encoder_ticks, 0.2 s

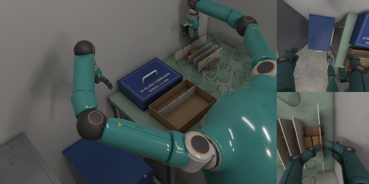R joints 94 70 -60 54 88 -89 12, 628 -461 908, 8 0 -100, 99 -11 8, 11, tips 0 -14 145, 12 13 147, -12 13 147. L joints 132 72 -89 84 -67 98 -49, 540 254 1075, 0 0 -100, 0 -100 0, 126, tips 0 75 145, 12 -74 147, -12 -74 147. Torso joints 413. Base. Camera -235 689 1968, 53 -45 -72, -70 -70 -8
3113,2849,1360,2666,3052,1032,2182,11,0,-14,145,12,13,147,-12,13,147,3551,2864,1031,3006,1286,3163,1489,126,0,75,145,12,-74,147,-12,-74,147,413,0,0,2048

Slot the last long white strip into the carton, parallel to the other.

3113,2848,1360,2668,3050,1034,2186,11,0,-14,145,12,13,147,-12,13,147,3551,2864,1031,3006,1286,3162,1488,126,0,75,145,12,-74,147,-12,-74,147,413,0,0,2048
